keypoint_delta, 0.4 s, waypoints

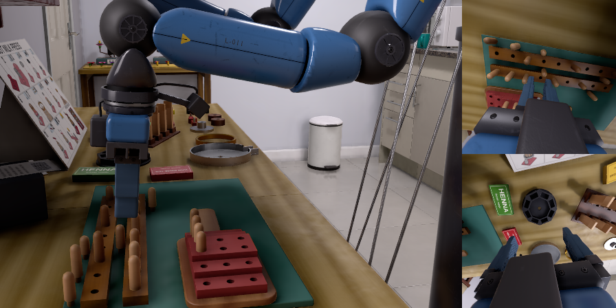R -220 151 1108, 0 100 0, -18 0 98, 94. L -136 232 616, -8 100 -1, -16 0 99, 22. Base. Camera 316, 0 26 97, 100 0 0

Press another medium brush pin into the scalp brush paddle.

R500500500 L486510509498500500499500500 B500500500
